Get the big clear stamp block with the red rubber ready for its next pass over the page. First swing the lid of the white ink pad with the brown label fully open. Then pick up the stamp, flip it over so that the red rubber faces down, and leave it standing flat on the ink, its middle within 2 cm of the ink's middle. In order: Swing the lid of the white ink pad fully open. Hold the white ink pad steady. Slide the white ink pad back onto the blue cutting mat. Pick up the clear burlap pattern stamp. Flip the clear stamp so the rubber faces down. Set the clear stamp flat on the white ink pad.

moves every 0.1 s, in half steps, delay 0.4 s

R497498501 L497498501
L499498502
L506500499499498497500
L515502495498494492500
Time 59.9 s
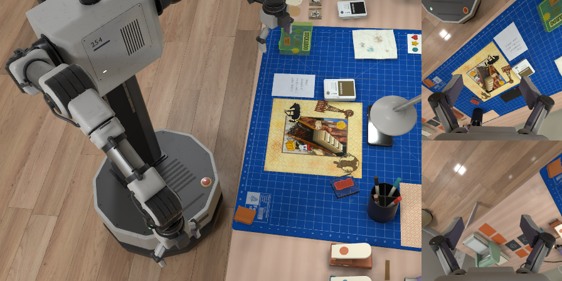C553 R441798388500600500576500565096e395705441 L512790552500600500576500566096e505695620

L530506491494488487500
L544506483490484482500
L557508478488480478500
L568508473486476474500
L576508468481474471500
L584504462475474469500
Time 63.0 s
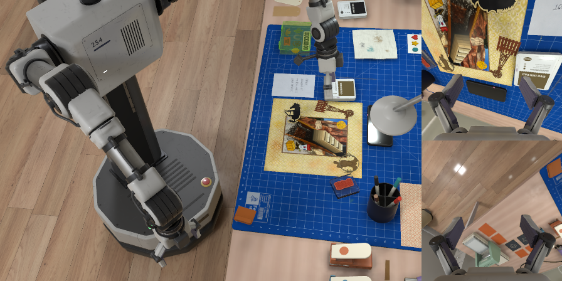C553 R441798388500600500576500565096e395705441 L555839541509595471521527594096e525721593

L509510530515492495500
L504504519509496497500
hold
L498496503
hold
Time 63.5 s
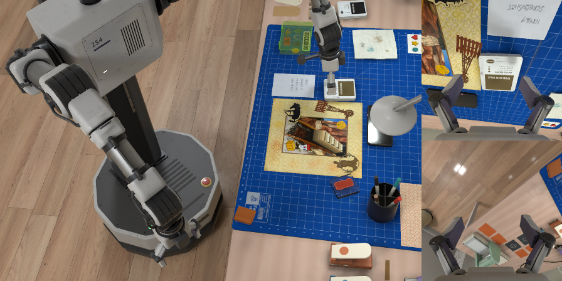C553 R441798388500600500576500565096e395705441 L560847556512599494512504599096e527725591

hold
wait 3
L492494502
hold
hold
hold
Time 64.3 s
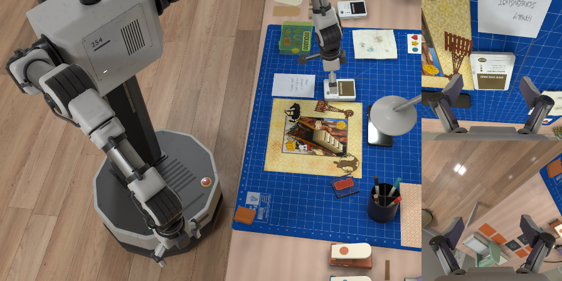C553 R441798388500600500576500565096e395705441 L561848558513599498510500599096e527726590

L494506501
L496516500501498498500
L496528502
L497536501
L496538502
L496534502
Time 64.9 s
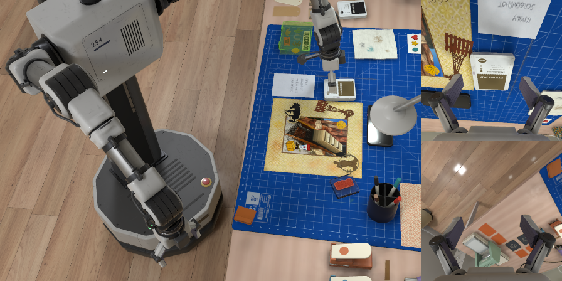C553 R441798388500600500576500565096e395705441 L560848559513599498510500599096e527726590

L496524502
L496514502
L496504500
hold
hold
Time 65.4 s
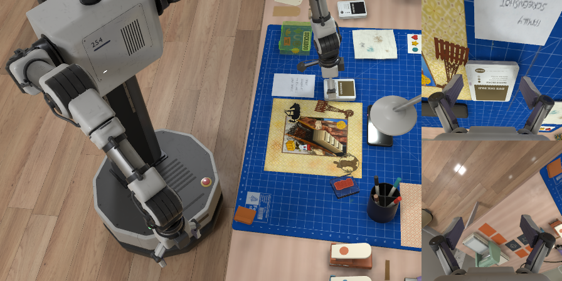C553 R441798388500600500576500565096e395705441 L560857559514599499510500600096e528731583

L496498502500500500482
hold
hold
hold
hold
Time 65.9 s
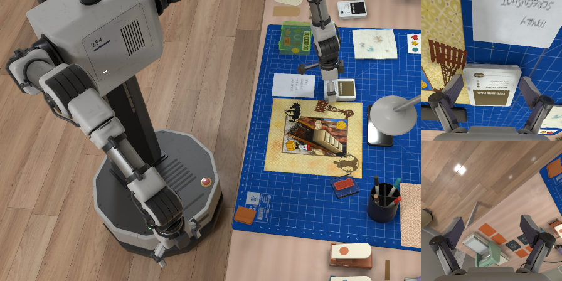C553 R441798388500600500576500565096e395705441 L561859559514599499510500600096e528733581

hold
R505502510500496493500 L496490500
R515508521499490487500 L496480500
R531514537496484476500 L492466497499498497500
R541516548496480469500 L490456493
R545518555495476463500 L483452475500494500500
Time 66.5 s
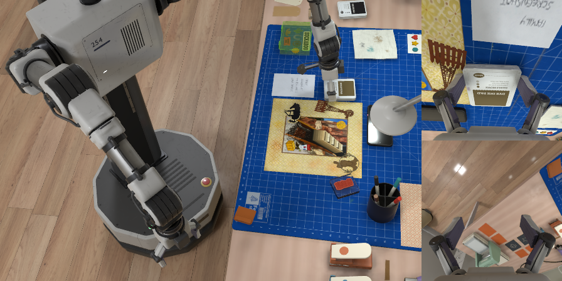C553 R441798388500600500576500565096e395705441 L561859559514599499510500600090e528733581

R547518557496476462500 L476456456500490500500
R548520555496476462500 L469460437500486500500
R547520552498476463500 L466464428500484500500
R548518555496474462500 L464464424499484502500
R547518557496474462500 L464464424499484502500
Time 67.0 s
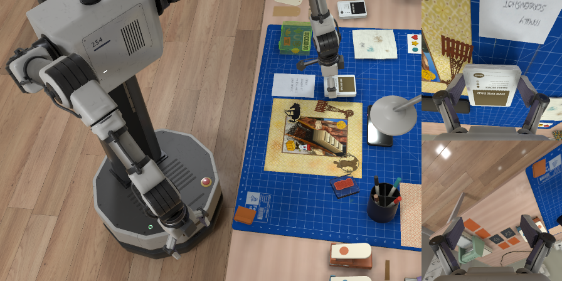C553 R449802397519598499566489575096e396700445 L560852557515599499508500600090e527728585

R547518557496474462500 L462464426500484500500
R547518559496474462500 L464466424500484500500
R548518558497476460500 L462466423498484499500
R547518557497476460500 L464466424497484501500
R547516557497476460500 L464464427497484501500
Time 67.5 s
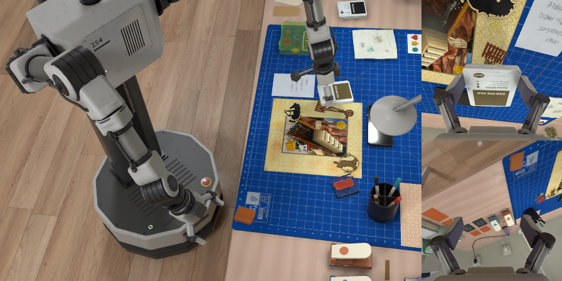C553 R461807410547588502543475587096e400700449 L553843540514599501495499600090e523719568

R548516558495474461500 L465464425499484502500
R548516558495474461500 L461468424499482502500
R548518558496474462500 L459472423497482501500
R547516557497474460500 L456474424498482499500
R546516558497474460500 L455476426498482499500
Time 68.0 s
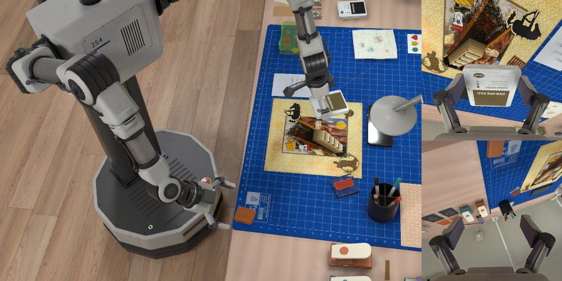C553 R473812424570571512516469594096e406707450 L545835521514599503481499598090e514711549

R546516558497476460500 L452478426499482502500
R546518561496476462500 L454478425499482502500
R545516560496474462500 L454478425499482502500
R545516560496474462500 L454478425497482501500
R544516557496474462500 L454478425497482501500
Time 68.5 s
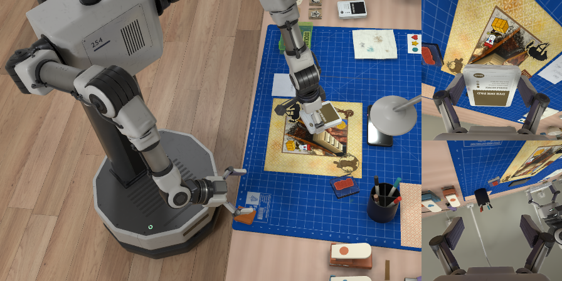C553 R485816437584548526487472595096e414720451 L535829503514599506466499594090e501707531

R545516560496476462500 L454478425497482501500
R545516560496476462500 L454480427499482502500
R541516558498476463500 L457482434499484502500
R534512546498480470500 L467486448499488502500
R523508534498486477500 L478490464498492499500
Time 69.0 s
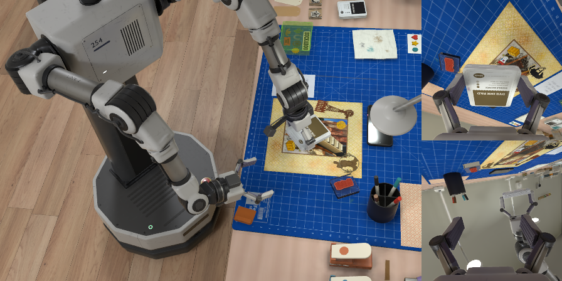C553 R497821451588523542460484590096e420739452 L524824484513599507452500588090e486707517

R511502519 L489494483
hold
R498496503501500498500 L497496501499500502500
hold
R497498501
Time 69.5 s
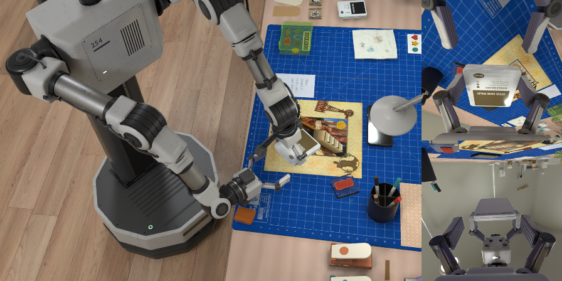C553 R507825463582502557443499582096e422759456 L516821470512599509442500581090e476709509

hold
hold
L499496502
R496496502 L501498503
hold
